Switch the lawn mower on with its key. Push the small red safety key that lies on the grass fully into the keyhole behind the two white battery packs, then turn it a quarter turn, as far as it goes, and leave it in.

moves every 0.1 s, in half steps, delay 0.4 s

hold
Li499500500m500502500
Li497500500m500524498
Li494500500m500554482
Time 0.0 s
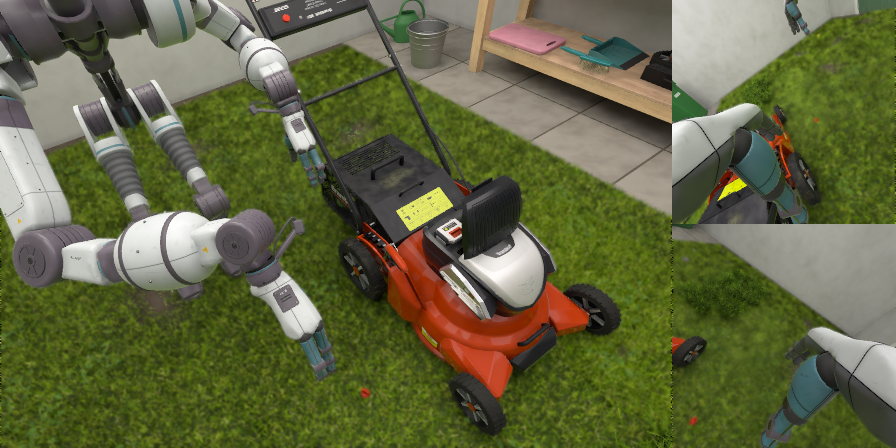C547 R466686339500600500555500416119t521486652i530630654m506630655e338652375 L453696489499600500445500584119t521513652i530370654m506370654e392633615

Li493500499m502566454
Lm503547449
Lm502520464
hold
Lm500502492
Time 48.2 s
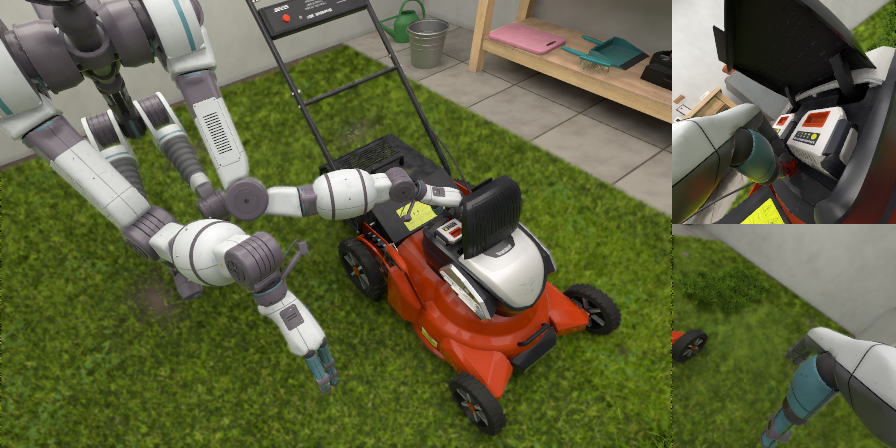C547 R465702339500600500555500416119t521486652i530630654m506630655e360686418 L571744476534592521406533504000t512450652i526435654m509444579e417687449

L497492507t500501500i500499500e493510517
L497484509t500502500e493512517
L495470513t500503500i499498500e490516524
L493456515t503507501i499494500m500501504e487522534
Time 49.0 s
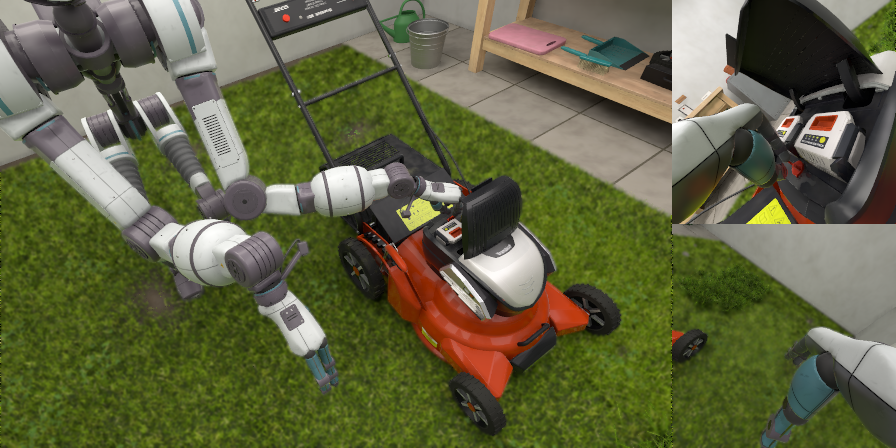C547 R466702339500600500555500416119t521486652i530630654m506630655e360686418 L570739477533592521406533504000t511454652i525432654m509444579e415691454

L489452520m500500503e499524569
L491466516m500500503e501518558
L496480508m500500503e502510535
Lm500500502e502504513
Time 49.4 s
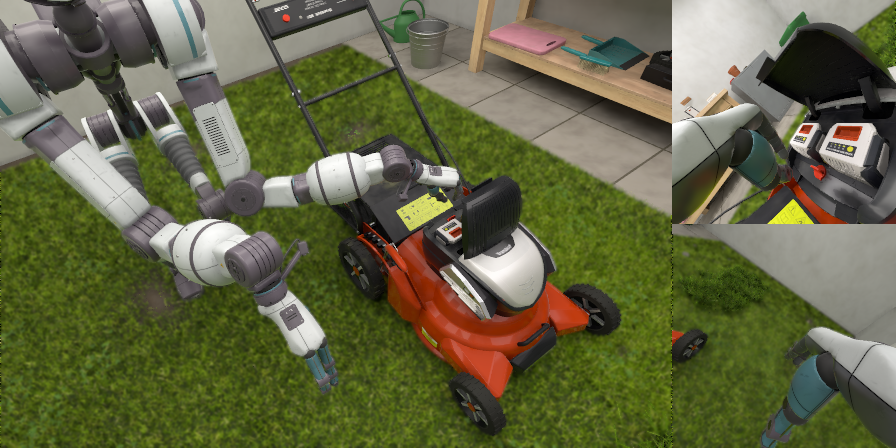C547 R466702339500600500555500416119t521486652i530630654m506630655e360686418 L568727480533592522406533504003t519459653i524425655m509446588e412697466

hold
hold
hold
hold
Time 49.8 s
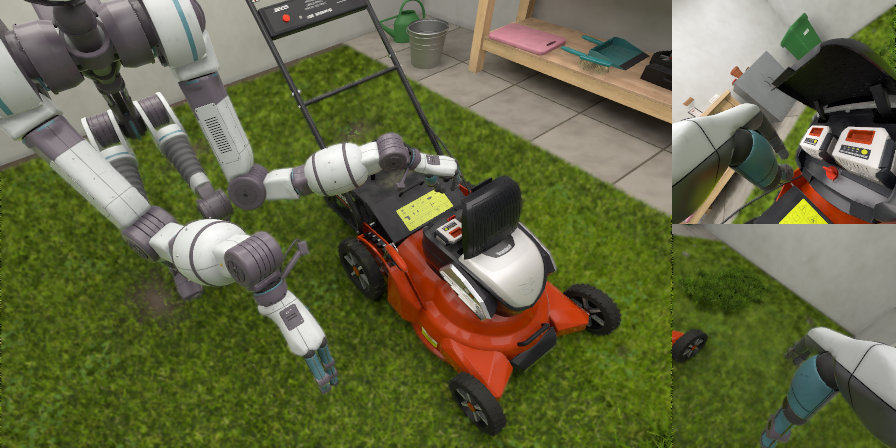C547 R465702339500600500555500416119t521486652i530630654m506630655e360686418 L566719483533592521406533504002t521458653i524426655m509446592e412701477

hold
hold
hold
hold
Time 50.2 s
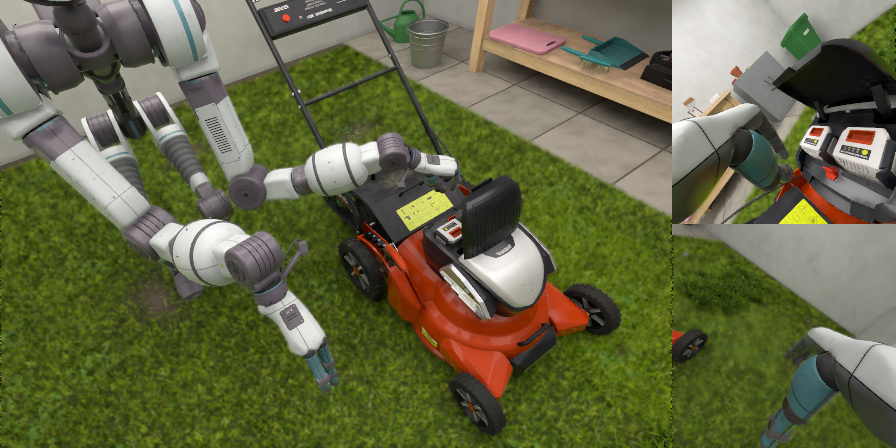C547 R466702339500600500555500416119t521486652i530630654m506630655e360686418 L566719483533592521406533504002t521458653i524426655m509446593e412701478

hold
hold
hold
hold
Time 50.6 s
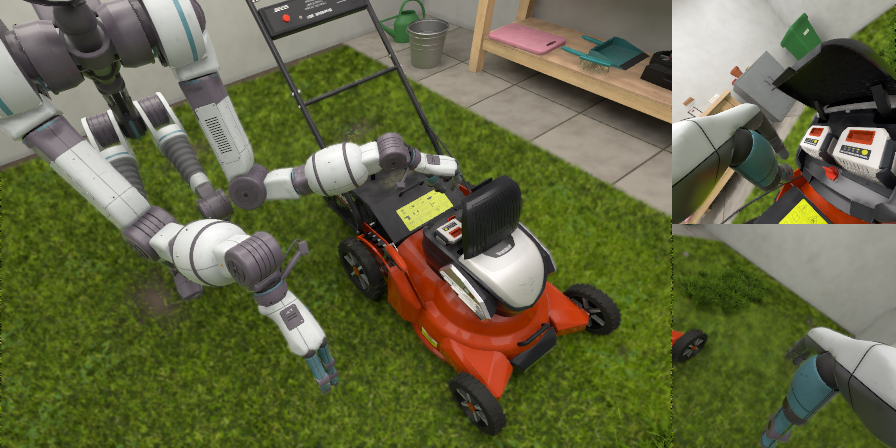C547 R466702339500600500555500416119t521486652i530630654m506630655e360686418 L566719483533592521406533504002t521458653i524426655m509446593e412701478

done
